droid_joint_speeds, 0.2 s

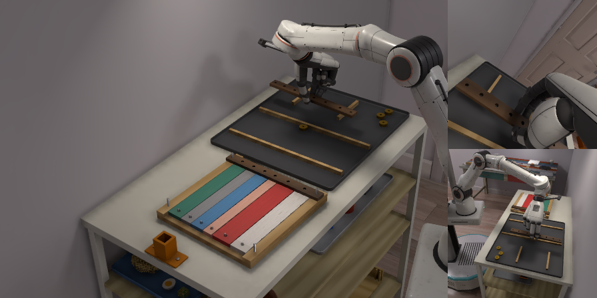R joints 29 33 72 -66 86 69, 587 -449 96, -1 -4 -100, -34 -94 4, 25, tips 21 44 176, 33 91 178, 9 90 178, -14 61 79, -31 59 73. Torso joints 378. Base. Camera 121 1349 1132, 33 -77 -55, -93 -37 -4

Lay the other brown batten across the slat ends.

[-0.36, -0.25, 0.38, -0.05, 0.14, 0.33, 0.92, 0.000, 0.000, 0.000, 0.000, 0.000, 0.000, 0.000, 0.000, 0.000, 0.000, 0.000, 0.000, 0.000, 0.000, 0.000, 0.000, 0.000, 0.000, 0.00]
